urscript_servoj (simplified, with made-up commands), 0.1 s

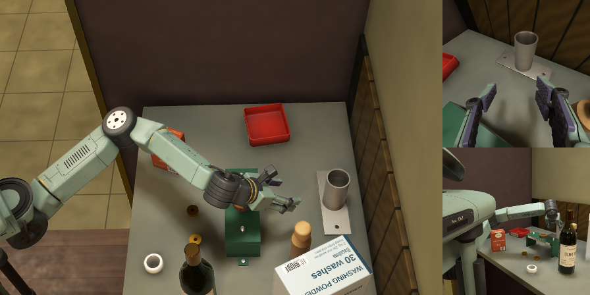R joints -11 105 80 90 121 87 -75, 841 -323 140, 74 -5 -67, -7 -100 0, 66. Torso joints 603. Base. Camera 300 -946 1442, 30 52 -80, 84 -55 -4
servoj([-0.1985, 1.8343, 1.4047, 1.5747, 2.1177, 1.5168, -1.3049])
rq_move(114)
set_torso([0.603])
set_base([0.000, 0.000, 0.0000])

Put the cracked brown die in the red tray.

servoj([-0.2828, 1.8501, 1.3478, 1.7426, 2.0603, 1.5916, -1.3717])
set_base([0.000, 0.000, 0.0001])
